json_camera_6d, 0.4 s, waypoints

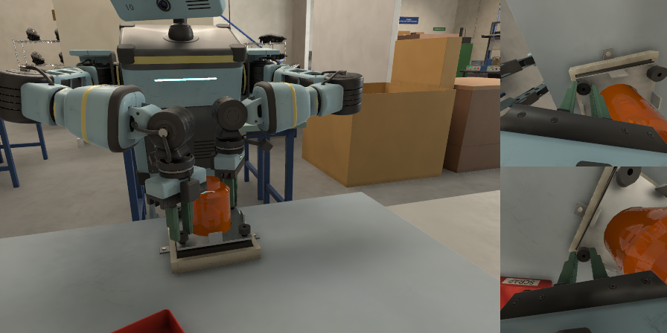R -136 128 661, 1 95 31, 59 -26 76, 24. L -45 79 809, 1 95 32, -17 31 -93, 25. Base. Camera 404, -1 -95 -31
{"right": {"position": [-0.136, 0.128, 0.661], "rotation": [-0.807, -0.178, 0.563, 0.591, -0.258, 0.765], "gripper": 0.024}, "left": {"position": [-0.045, 0.079, 0.809], "rotation": [0.985, 0.044, -0.168, -0.174, 0.315, -0.933], "gripper": 0.025}, "base": [0.000, 0.000, 0.000]}

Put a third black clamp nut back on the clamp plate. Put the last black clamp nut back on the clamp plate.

{"right": {"position": [-0.136, 0.130, 0.662], "rotation": [-0.119, -0.312, 0.943, 0.993, -0.048, 0.110], "gripper": 0.000}, "left": {"position": [-0.045, 0.079, 0.810], "rotation": [0.538, 0.264, -0.801, -0.843, 0.176, -0.509], "gripper": 0.000}, "base": [0.000, 0.000, 0.000]}
